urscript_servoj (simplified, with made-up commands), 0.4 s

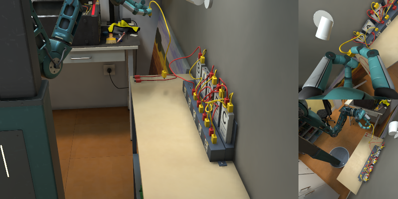R joints 38 14 129 -65 -60 -146, 313 -422 356, -1 -87 -50, 1 50 -87, 18, tips 0 16 118, 15 8 151, -16 9 151. Torso joints 693. Base. Camera -957 -283 688, 87 -10 -48, -11 -99 0
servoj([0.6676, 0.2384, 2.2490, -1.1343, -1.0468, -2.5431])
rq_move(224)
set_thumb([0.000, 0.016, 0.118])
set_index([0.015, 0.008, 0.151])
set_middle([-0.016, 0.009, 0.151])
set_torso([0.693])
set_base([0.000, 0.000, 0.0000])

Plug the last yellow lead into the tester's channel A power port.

servoj([0.6670, 0.2463, 2.2536, -1.1287, -1.0510, -2.5556])
rq_move(250)
set_thumb([0.001, 0.016, 0.118])
set_index([-0.007, -0.003, 0.137])
set_middle([0.006, -0.004, 0.138])
set_torso([0.670])
set_base([0.000, 0.000, 0.0004])
